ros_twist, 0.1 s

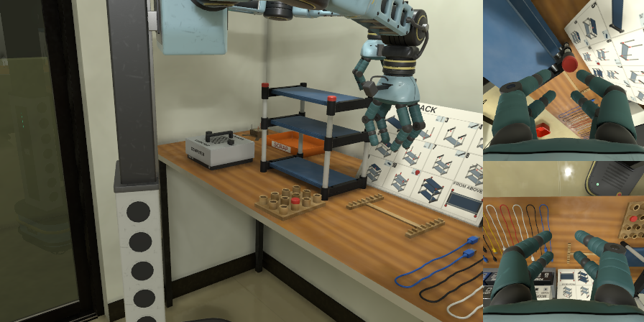R 403 -361 1060, 0 0 -100, -37 93 0, 32, tips 19 -24 131, 19 24 131, -19 24 131, -19 -24 131. L 576 32 1107, -2 1 -100, 96 -27 -2, 35, tips 19 26 131, 19 -26 131, -19 -20 130, -19 20 130. Base. Camera -92 -1131 1297, 22 92 -31, 97 -23 1

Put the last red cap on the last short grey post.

right_twist: {linear: {x: 0.000, y: 0.000, z: 0.000}, angular: {x: 0.00, y: 0.00, z: 0.00}}
right_gripper: {position: 0.032}
right_thumb: {thumb_x: 0.000, thumb_y: 0.000, thumb_z: 0.000}
right_index: {index_x: 0.000, index_y: 0.000, index_z: 0.000}
right_middle: {middle_x: 0.000, middle_y: 0.000, middle_z: 0.000}
right_ring: {ring_x: 0.000, ring_y: 0.000, ring_z: 0.000}
left_twist: {linear: {x: -0.236, y: -0.112, z: 0.016}, angular: {x: -0.03, y: -0.07, z: 0.24}}
left_gripper: {position: 0.034}
left_thumb: {thumb_x: 0.000, thumb_y: 0.000, thumb_z: 0.000}
left_index: {index_x: 0.000, index_y: 0.000, index_z: 0.000}
left_middle: {middle_x: 0.000, middle_y: 0.000, middle_z: 0.000}
left_ring: {ring_x: 0.000, ring_y: 0.000, ring_z: 0.000}
cmd_vel: {linear: {x: 0.000, y: 0.000}, angular: {z: 0.00}}
